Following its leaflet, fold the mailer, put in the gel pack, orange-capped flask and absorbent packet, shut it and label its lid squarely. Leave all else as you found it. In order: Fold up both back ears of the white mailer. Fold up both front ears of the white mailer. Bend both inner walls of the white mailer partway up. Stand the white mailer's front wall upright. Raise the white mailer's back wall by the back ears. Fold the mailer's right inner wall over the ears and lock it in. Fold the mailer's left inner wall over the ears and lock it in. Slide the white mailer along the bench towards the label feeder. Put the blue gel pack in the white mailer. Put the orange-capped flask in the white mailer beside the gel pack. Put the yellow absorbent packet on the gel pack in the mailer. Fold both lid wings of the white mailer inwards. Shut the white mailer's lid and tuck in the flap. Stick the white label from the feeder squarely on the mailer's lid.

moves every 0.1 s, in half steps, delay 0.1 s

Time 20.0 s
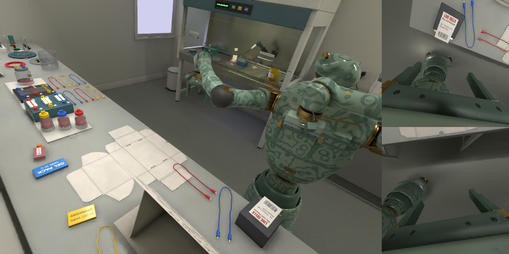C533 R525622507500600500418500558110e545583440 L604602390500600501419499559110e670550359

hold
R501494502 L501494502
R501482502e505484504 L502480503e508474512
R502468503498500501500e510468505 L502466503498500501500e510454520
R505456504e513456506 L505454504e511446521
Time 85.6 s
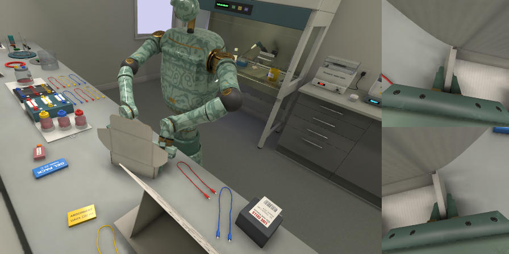C533 R438672431486589458406501533009e431591519 L485671414483589457406499535010e551579427

hold
hold
R502494503500500500503 L502494503502500499503
R506462517511500495500 L508462516513500494500
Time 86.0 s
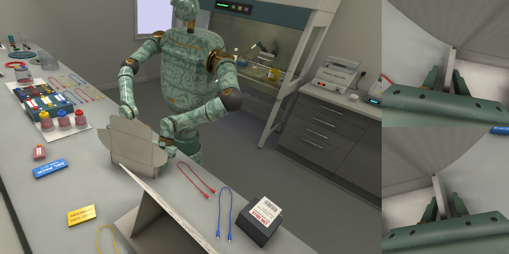C533 R438671432484589458406500535039e432591519 L485671414483589458406499535040e551579427

R509424532525502491503 L515424531525500491503
R508404538531502489500 L518406531531500489500
R503406534532502487500e487440494 L521406525532500487500
R497420525528502489500 L518420517528500489500
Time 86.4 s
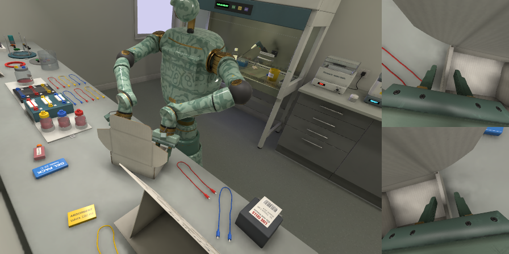C533 R439656438490596474406500535042e427582519 L489655419489596474406499535043e557569426

R499436520521500491500 L512438511522500493500
R500462512513500494500 L507464507513500494500e501476502
R500486504
L500498500
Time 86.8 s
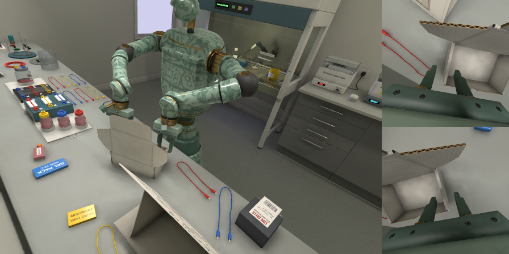C533 R439644441495599487407500536042e426574518 L491644422495599487407500536043e561562427

hold
hold
hold
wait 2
R499500503
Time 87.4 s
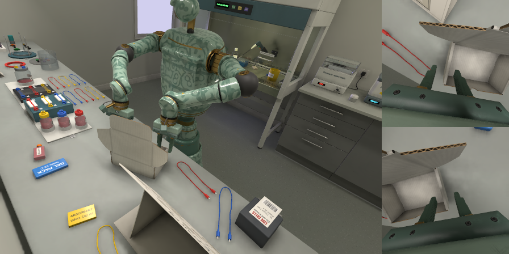C533 R439645441495599487407500536042e426575518 L491644421495599487406500535043e560561427

hold
hold
hold
R481498544498526504508
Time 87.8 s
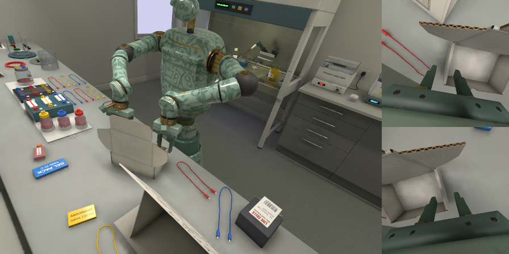C533 R439645441495599487407500536042e426575518 L491644421495599487406500535043e560561427

R459496588495552508514
R452496610494562509500
R453498611493564507507e431442559
R455498610494564506500
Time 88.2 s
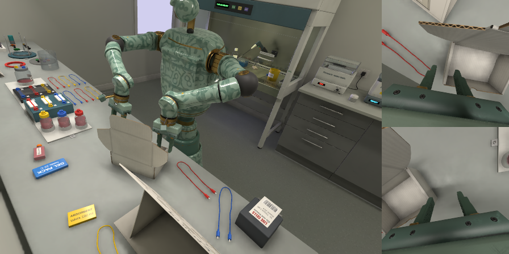C533 R431644459485598487426498567063e412567527 L491644422495599487407500536043e560561427

R456498609495564508506
R455500610495564508500
R453498611495564508507
R455498610495564508500
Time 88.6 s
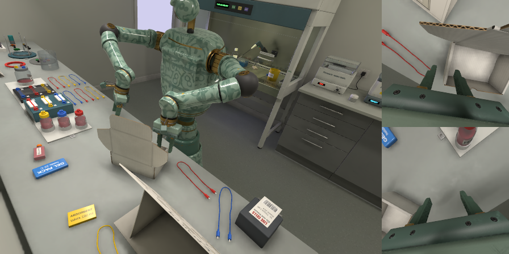C533 R421644483474596492465499594076e401556539 L491644421495599487406500535043e560561427

R459498603497560507500
R475498564498538504500
hold
R498500504
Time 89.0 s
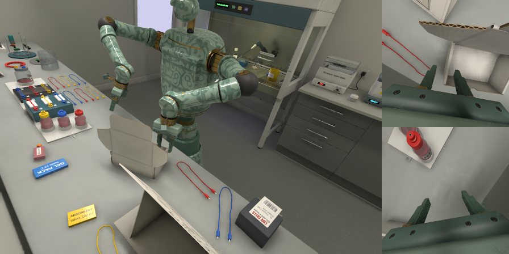C533 R414644500469595498499501600076e396550549 L491644422495599487406500535043e560561427

hold
hold
B501500506
B503500516
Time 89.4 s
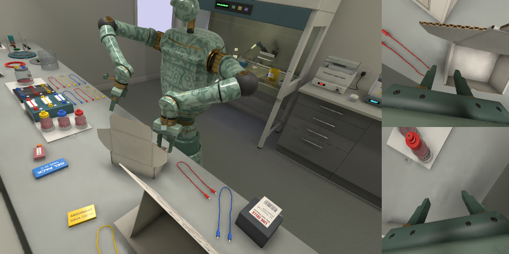C533 R414644500469595499499500600076e396550549 L491644421495599487406500535043e560561427

B505501528
B508502538
B510503548
B511503557
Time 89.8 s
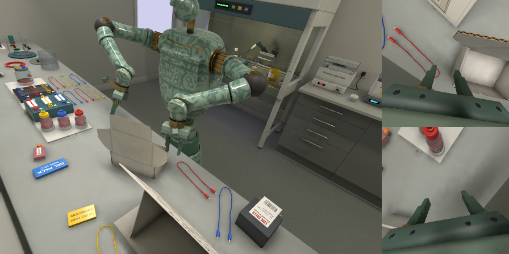C533 R418644488469595496489501599076e396550538 L503644417496599487404500526043e569561429

B512503565
B513504571
R501498502 B513505574
B514505576
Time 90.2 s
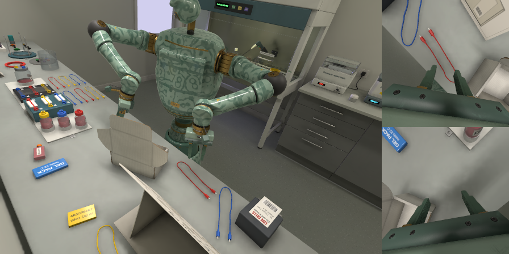C533 R432644464471595490469500595076e400550510 L529644412499599486400500506043e590561436

B515504578
B514504577
B513504573
B513504568
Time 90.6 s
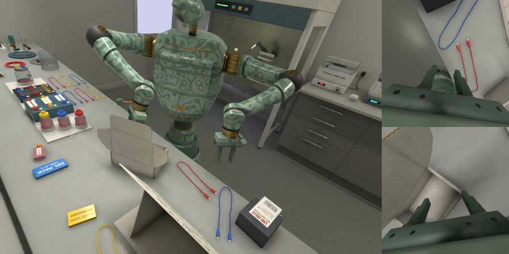C533 R453644440474595484448500585076e411550478 L560644413502599486402500483043e614561451

B512504562
B510503556
B509502546
B507502536
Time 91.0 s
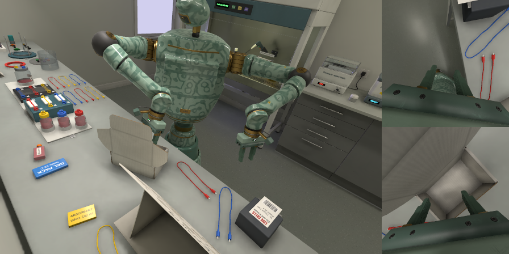C533 R474644426477595479433500574076e426550454 L584644418504599487406500465043e631561467

B505501525
B503501514
hold
hold
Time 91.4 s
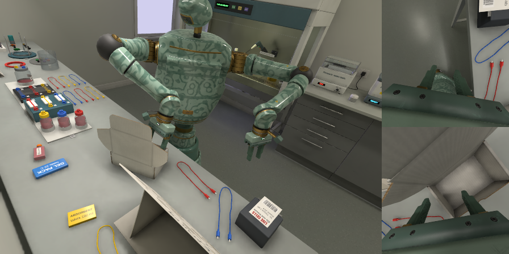C533 R482644422479595478428500570076e434550445 L592644421505599487409500459043e636561474

hold
hold
hold
R473500543
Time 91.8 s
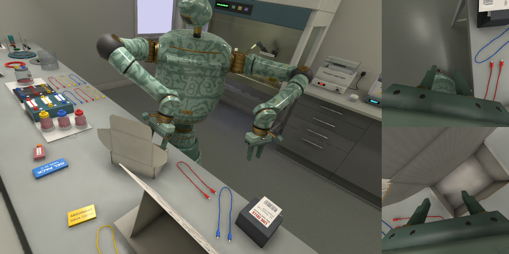C533 R481644422479595478428500570076e434550445 L591644421505599487409500459043e636561474

R442500583
R411498572e401508538
R390498543e362548559
R377502527e344570587
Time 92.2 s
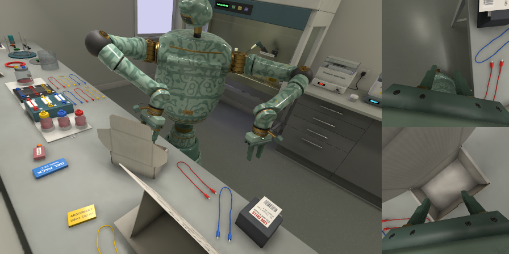C533 R467644435479595477428501570076e422549449 L592644422505599487409500459043e636561474

R374502522e355570611
R373500525e376558628
R376500526e402540635
R377498523501500502500e424528640
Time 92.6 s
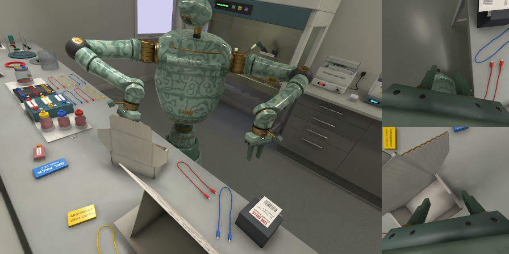C533 R440644440479595477428501570076e391563473 L591644421505599487409500459043e637561474

R377500520
R375504509
R379506490
R388510460
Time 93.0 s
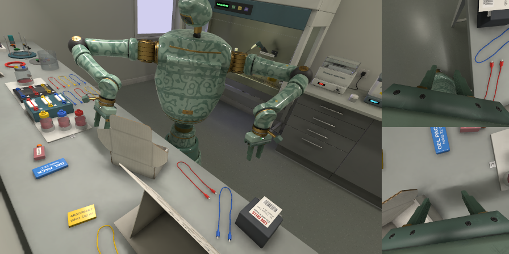C533 R413644442479595478428501570076e378569503 L591644421505599487409500459043e637561474

R402514433501500502500
R414516415
R420518406
R425518403
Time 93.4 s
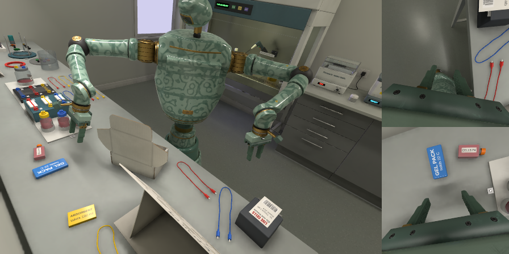C533 R392648427479595478428500569076e377569504 L591644421505599487409500459043e637561474

R429516405e524490420
R441512419
R454508437
R477504465
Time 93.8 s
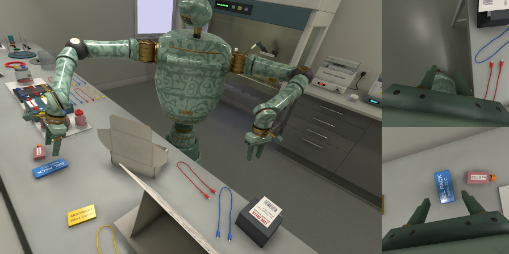C533 R377652409479595479428500570076e382568488 L591644421506599487409500459043e637561474

hold
hold
hold
R502500499
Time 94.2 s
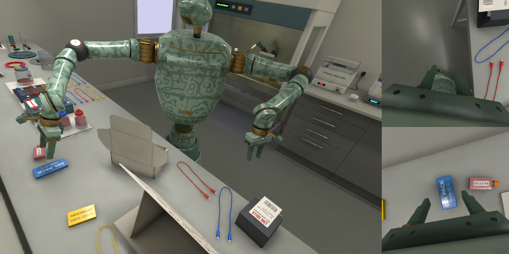C533 R375652406479595478428500570076e384568484 L591644421505599487409500459043e637561474

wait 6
R501498502
hold
hold
hold
R500536500
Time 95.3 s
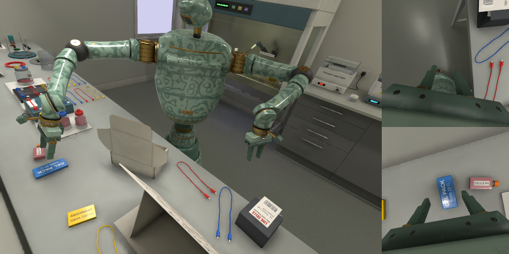C533 R375652406479595478428500569076e384568484 L591644421505599487409500459043e637561474

R497572499
R497582499
R498570501
R499554503
